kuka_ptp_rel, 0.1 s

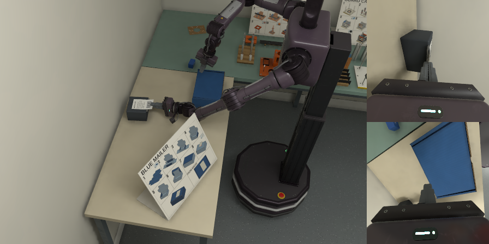R joints 94 19 -105 89 -70 -9 83, 540 -39 1004, 24 3 -97, -95 23 -23, 0. L joints 56 17 -121 37 38 -29 14, 757 201 900, 99 -3 -13, 13 0 99, 0. Torso joints 835. Base. Camera 217 1504 2382, 18 -63 -76, -96 -27 0

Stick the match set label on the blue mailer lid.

R: PTP_REL {A1 0.04, A2 0.07, A3 0.03, A4 0.22, A5 -0.05, A6 -0.07, A7 0.14}
L: PTP_REL {A1 0.54, A2 1.06, A3 -0.11, A4 2.40, A5 0.59, A6 -0.90, A7 -1.01}
L: GRIP(0.0)
